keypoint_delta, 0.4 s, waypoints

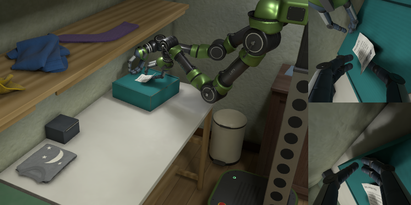R -105 921 1993, -51 82 -27, 72 58 39, 5, tips 0 -11 146, 12 12 148, -12 11 147. L 5 894 1886, -65 71 26, 74 67 4, 31, tips 0 25 145, 12 -23 146, -12 -23 146. Base. Camera 1040, 1 49 87, 100 -3 0

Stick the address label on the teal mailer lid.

R526490507507490473496487473t500500500i500498499m500499500 L516518502475483496495482514t500499501i500502500m500502500 B500500500
